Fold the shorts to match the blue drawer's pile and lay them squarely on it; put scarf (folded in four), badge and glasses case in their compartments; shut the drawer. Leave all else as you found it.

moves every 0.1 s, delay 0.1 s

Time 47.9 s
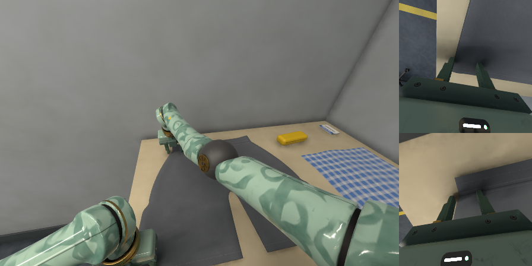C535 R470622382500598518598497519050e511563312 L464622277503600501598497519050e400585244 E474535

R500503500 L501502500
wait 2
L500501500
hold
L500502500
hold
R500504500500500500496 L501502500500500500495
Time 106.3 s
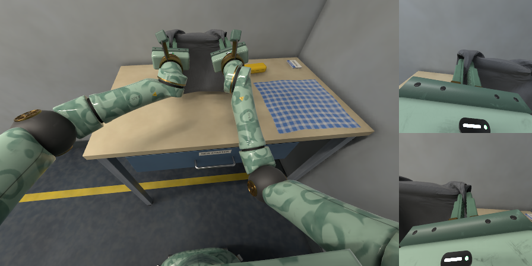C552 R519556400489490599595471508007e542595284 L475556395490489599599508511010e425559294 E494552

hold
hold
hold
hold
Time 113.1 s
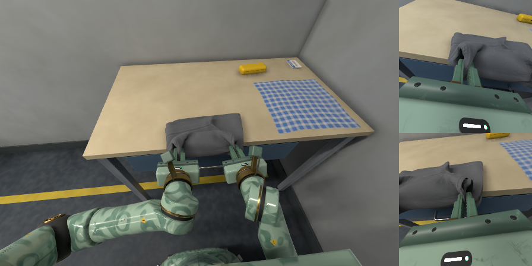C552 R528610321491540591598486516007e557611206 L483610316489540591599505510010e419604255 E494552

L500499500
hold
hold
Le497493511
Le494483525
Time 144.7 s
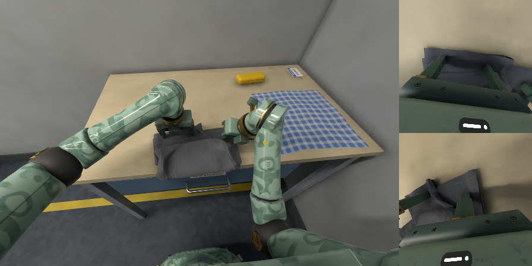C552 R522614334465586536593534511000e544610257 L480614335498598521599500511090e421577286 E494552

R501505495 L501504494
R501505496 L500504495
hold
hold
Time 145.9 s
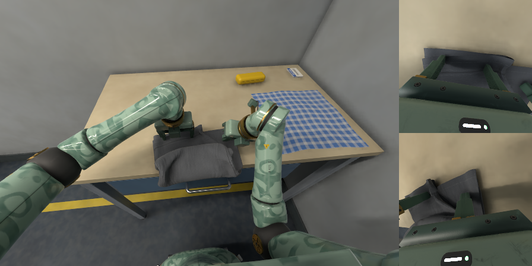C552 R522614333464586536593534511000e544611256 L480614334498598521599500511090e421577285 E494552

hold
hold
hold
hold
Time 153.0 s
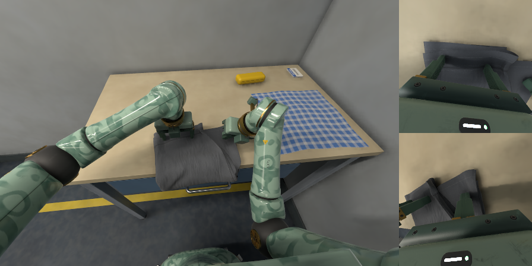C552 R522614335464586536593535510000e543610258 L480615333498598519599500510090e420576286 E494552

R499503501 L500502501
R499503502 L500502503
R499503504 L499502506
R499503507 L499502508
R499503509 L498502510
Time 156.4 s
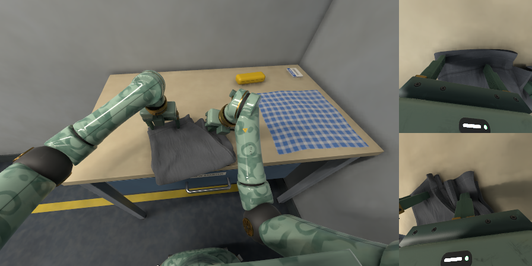C552 R508614344464586536593534510000e539606265 L466615346499598520600500506090e416576285 E494552

R496504499
L497501500
L498501500500500501500
L499501500
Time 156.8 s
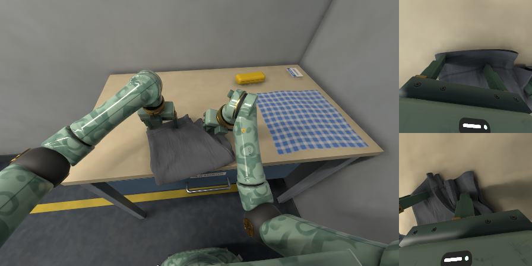C552 R507614344464586536593534510000e539606265 L464615346499598520600499506090e415576284 E494552

hold
R499503499
R500503500 L501501500
R503504500 L503501501
R507503500 L506501501
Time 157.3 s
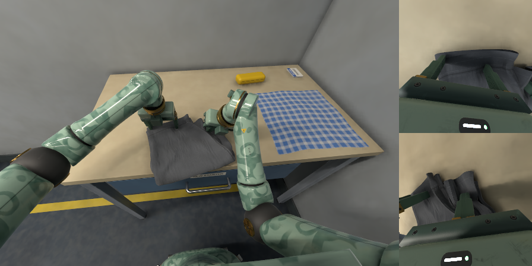C552 R507614344464586536593535511000e539606265 L465615346499598520600500506089e416576285 E494552

R510503501500500500500 L509501501
R513503502 L510501501500499500500
R513503502 L510501502
R513503502 L511501502
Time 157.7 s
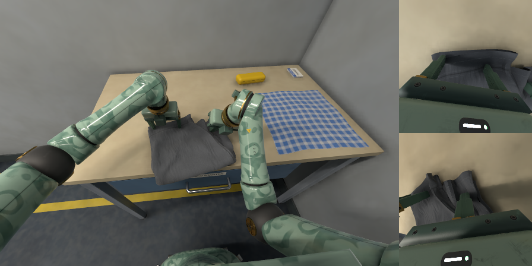C552 R512614344463586536593535511000e542607265 L468615347499598520600500506089e419575286 E494552

R513503502e511502502 L511501502
R514503502 L511502501
R514503502 L511502501500499500500
R513503501 L510501501
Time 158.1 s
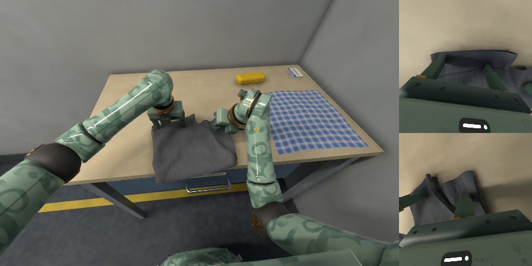C552 R517614345463586536593535511000e545607266 L472615347499598520600500507089e422575287 E494552

R512503501 L510502502
R510503501 L509502501
R508503501e499500500 L506502501
L504502500
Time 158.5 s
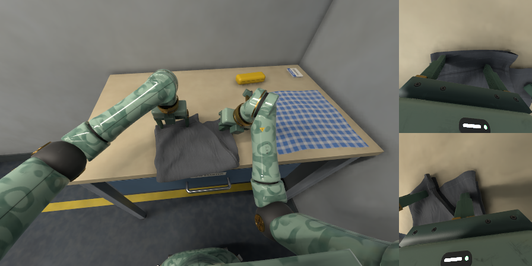C552 R520614345463586536593535511000e547608266 L475615348499598520600500507089e424575288 E494552

hold
R502503501
hold
L502501500
R502497501e499494499 L502495500e501491500
R502488501e499484498 L502486500e501478499
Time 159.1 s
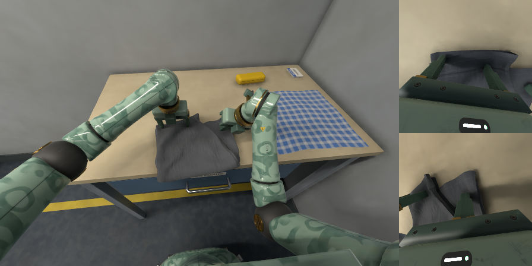C552 R520614345463586536593535511000e547607266 L476615348499598520600500507089e424574288 E494552

R501478500e498476497 L501477500e501469498
R500475498e498474498 L500474499e501468497
R500478499e499475497 L500478499e502471496
R500485500e498477496 L500485500e503476495
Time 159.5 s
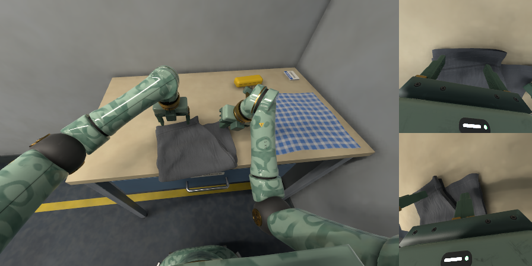C552 R520613349464586536593535511000e546605270 L475614352499598520600500507090e424569291 E494552

Re498487496 Le503487497
hold
hold
L500499500
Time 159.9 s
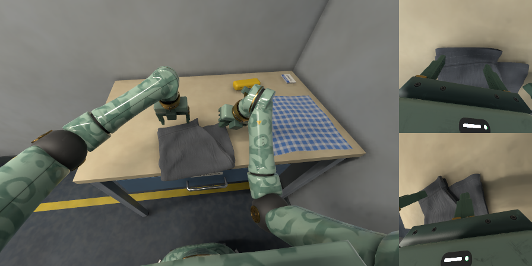C552 R520616351464586535593535511000e545606270 L475616353499598520600500507090e425570292 E494552

hold
L500499499500500500504
R501499500500500499500 L500496500500503501500
R501498501500500498510 L500492500499507501505
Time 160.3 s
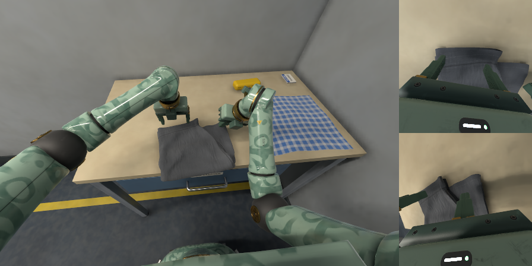C552 R520615351464586536593535511000e545606270 L475616353499598520600500507094e425570292 E494552

R502497502499499497507 L501487498499511501500
R503497502499499496507 L501484497498514501500
R503497502500499496500 L502486496498516501500
R502496502500499496504 L504489495498516502503
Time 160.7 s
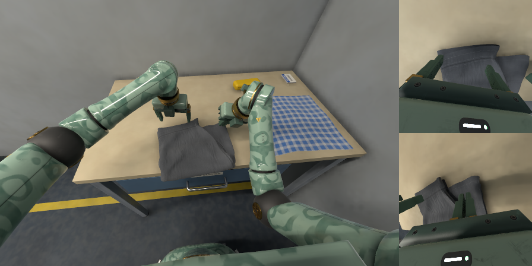C552 R521614352468588534595530511008e547605273 L475610353500598518599501489099e424567293 E494552

R502496502499499496500 L505494492499516502500
R503496502499500496500 L506497490498516502500
R503496502500500496500 L505499489498516502500
R502496502500499496506 L506499489498516501500
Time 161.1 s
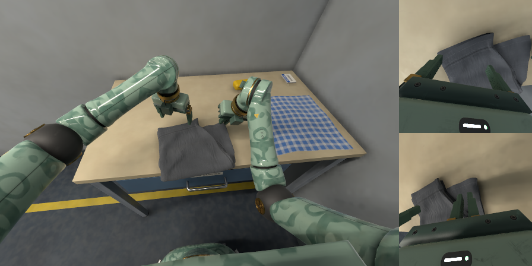C552 R522613353473590534596524512011e549603276 L478608349502599515594503466102e424567293 E494552

R503496502499499496500 L506500489498516501500
R503496502499499496500 L506500489498516501503
R503496502499499497500 L506499489498517502500
R503496502499499496506 L506499489498517502500
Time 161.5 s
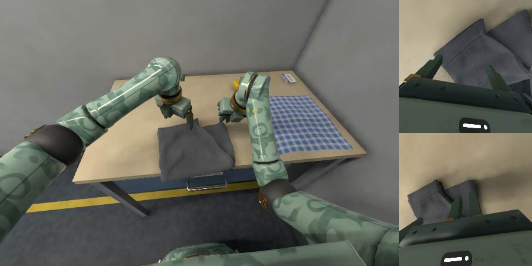C552 R523612354478592532597519513017e551602279 L480608345503599511583504444105e424567293 E494552

R503496502500499496500 L507499489498516502500
R502496502500500496500 L506500489498516502500
R502496502500500496500 L505500489498516501500
R503496502499499496505 L506499489498516501503
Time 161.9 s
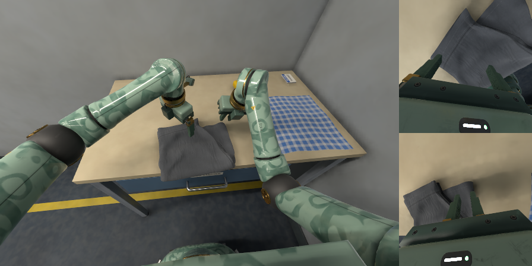C552 R524610355483593532598513514023e553600282 L483608340503600508566504425105e425567293 E494552

R503496502499499496500 L506499489498516502500
R502496502499499496503 L506499489498516502500
R502496502500499496500 L505500489499516501500
R503496502500499496503 L505500489499516501500
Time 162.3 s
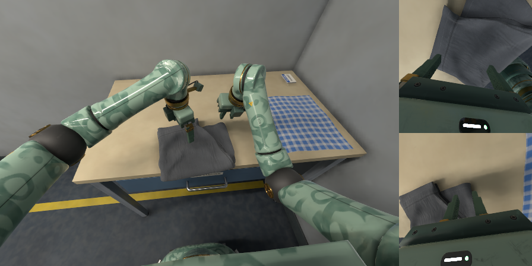C552 R525609356489595530599507515031e555597285 L485608336502600504546503411108e426568293 E494552

R503496502499499496500 L505499489498516502500e505503500
R503496502499499496500 L506499489498516502500
R502497501 L505500490498514501500
R501496501500500498500 L504500492498511501500
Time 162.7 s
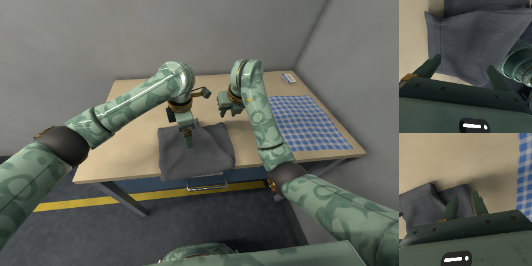C552 R526607357494595529599501516034e557595288 L487608331501600501524501403108e427568293 E494552

L502499495499506501500
R501499500500500499503
hold
hold
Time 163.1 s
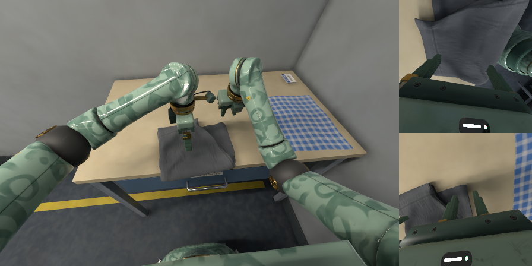C552 R527607358496596529599500516037e558595289 L488608330500600500516500401108e428568293 E494552

hold
hold
B501499500
B503493499
B506484498
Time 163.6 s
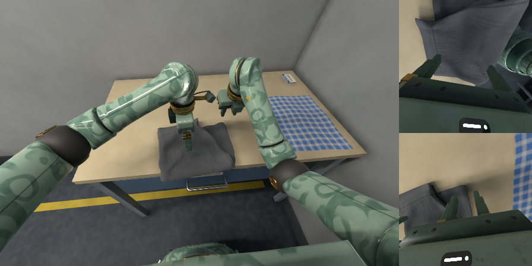C552 R527606358496595529599499516037e559595289 L488608330500600500517500401108e428568293 E494552

B510474498
B513465497
B517457496
B519451495
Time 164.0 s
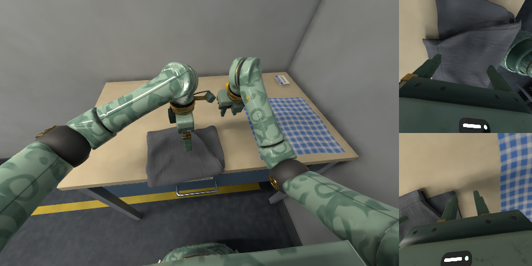C552 R527606358496595529599499516037e558595289 L488608330500600500517500401108e428568293 E494552

B521446495
B522442494
B523441494
B523441494
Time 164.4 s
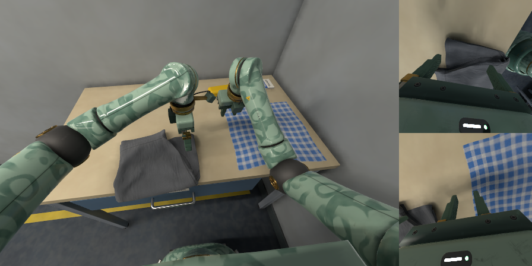C552 R527607358496596529599500516037e558595289 L488608330500600500517500401108e428568293 E494552

B522443495
B521446495
B519451495
B516457496
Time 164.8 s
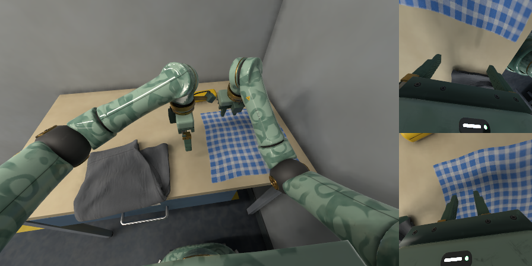C552 R527607358495596529599500516037e557595289 L488608330500600500517500401108e427568293 E494552

B513465497
B510475497
B506484498
hold
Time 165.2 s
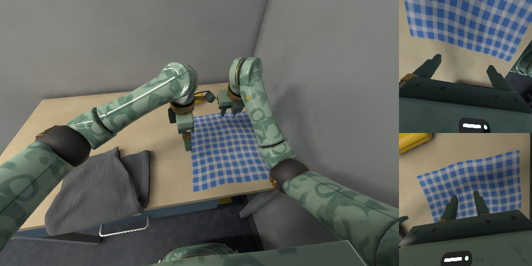C552 R527607358495596529599500516037e557595288 L488608330500600500517500401108e427568293 E494552

hold
hold
hold
hold
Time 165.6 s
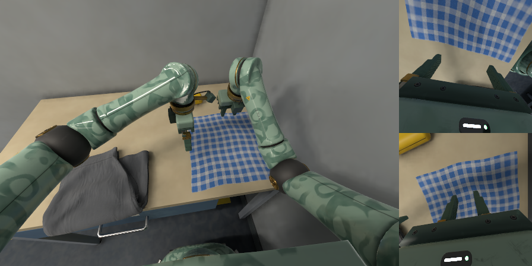C552 R527607358496596529599500516037e558595289 L488608330500600500517500401108e428568293 E494552

hold
hold
L502505499
L505511500
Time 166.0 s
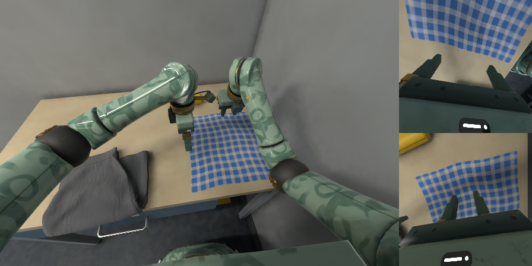C552 R527607358496596529599500516037e558595289 L488609330500600500517500401108e428569293 E494552

L507516500
L508520500
L508523499
L507523499
